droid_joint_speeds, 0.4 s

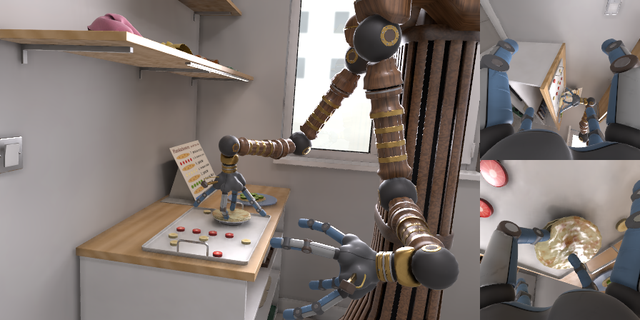R joints 39 34 -91 98 29 -104 148, 550 -82 53, -1 -17 -98, -5 -98 17, 59, tips 0 -40 173, 145 0 158, 0 39 173, -141 0 162. L joints 25 -14 64 96 88 -107 131, 239 561 142, 92 -31 -25, 39 62 67, 195, tips 0 110 179, 110 0 179, 0 -110 179, -110 0 179. Torso joints 519. Base. Camera 213 1417 512, 20 -97 -16, -98 -21 5

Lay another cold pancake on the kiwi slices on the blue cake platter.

[0.00, -0.01, -0.01, -0.02, -0.01, 0.02, -0.01, 0.73, 0.000, 0.013, -0.022, 0.002, 0.000, -0.002, 0.000, -0.013, -0.028, 0.001, 0.000, 0.000, 0.00, 0.00, 0.00, 0.00, 0.00, 0.00, 0.00, 0.00, 0.000, 0.000, 0.000, 0.000, 0.000, 0.000, 0.000, 0.000, 0.000, 0.000, 0.000, 0.000, 0.000, 0.000, 0.000, 0.000]
